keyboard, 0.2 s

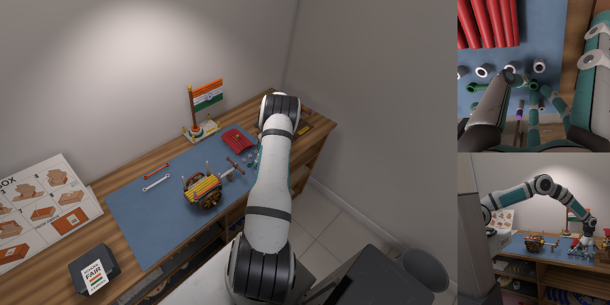R 195 859 776, 0 100 0, 95 0 -32, 25, tips 0 -21 147, 111 -36 131, 12 17 147, -12 16 146, -109 -35 133. Base. Camera 888, 0 74 67, 100 0 0

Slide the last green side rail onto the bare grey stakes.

> d1 f3 s1 x10 thumb 0 4 0 middle -2 -3 0 ring 2 -3 0
